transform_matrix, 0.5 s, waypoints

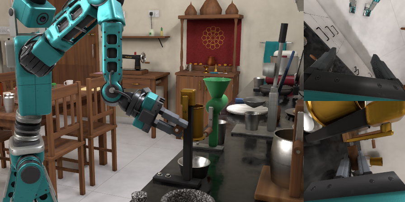R 378 -587 194, 78 -44 -44, 32 -32 89, 22. L 344 -42 406, 0 0 -100, 0 100 0, 94. Camera -43 -1416 456, 37 91 -20, 93 -38 -1
right matrix: 0.532 0.323 0.782 0.378 0.839 -0.323 -0.437 -0.587 0.112 0.889 -0.443 0.194; gripper: 0.022
left matrix: -1.000 0.000 0.000 0.344 0.000 1.000 -0.001 -0.042 0.000 -0.001 -1.000 0.406; gripper: 0.094

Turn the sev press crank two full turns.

right matrix: 0.532 0.323 0.782 0.391 0.839 -0.324 -0.437 -0.600 0.112 0.889 -0.443 0.196; gripper: 0.000
